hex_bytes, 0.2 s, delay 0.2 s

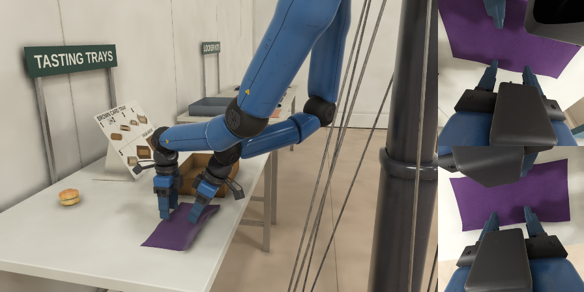R -80 487 958, -43 89 14, 26 -3 97, 56. L -164 489 984, -1 100 1, -25 1 -97, 56. Base. Camera 531, -1 28 96, 100 2 0

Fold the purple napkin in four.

7FB80180580B7FA80F66E800800800800800800679800800800
